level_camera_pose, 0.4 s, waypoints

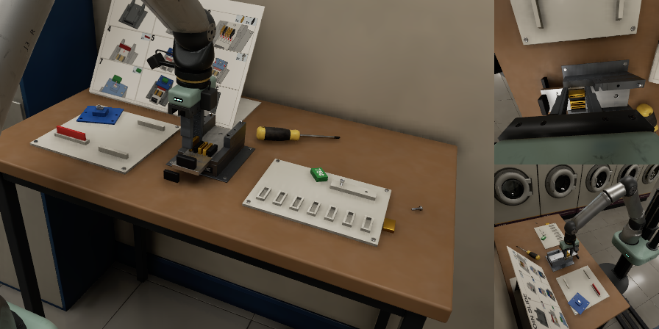R -78 453 829, 0 100 0, 38 0 92, 31. Camera 513, 4 52 85, 100 -7 0
R481613457500600500538500592031

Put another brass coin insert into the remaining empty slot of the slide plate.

R480615457500600500538500592021
